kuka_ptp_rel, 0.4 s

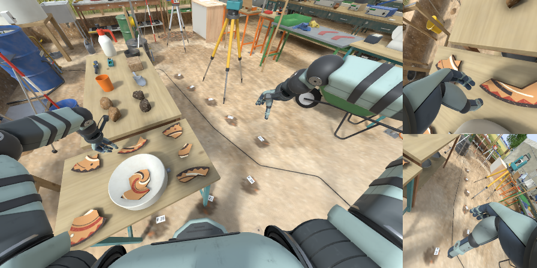R joints 144 50 39 98 53 -10 -41, 546 -319 1094, -8 8 -99, 100 -4 -8, 81, tips 13 -10 103, 18 89 104, 3 90 105, -11 90 102. L joints 114 39 30 73 54 -20 29, 538 404 905, 1 -46 -89, -9 -88 46, 31, tips 13 -18 104, 20 -61 105, 5 -62 105, -8 -34 55. Torso joints 766. Base. Head -6 52. Camera 130 -8 1492, 61 -6 -79, -10 -99 0

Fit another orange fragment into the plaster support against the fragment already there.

R: PTP_REL {A1 0.10, A2 0.09, A3 -0.01, A4 0.12, A5 0.04, A6 0.04, A7 0.00}
L: PTP_REL {A1 -10.22, A2 -0.46, A3 6.17, A4 -13.48, A5 1.53, A6 -8.22, A7 19.00}
L: GRIP(31.6)
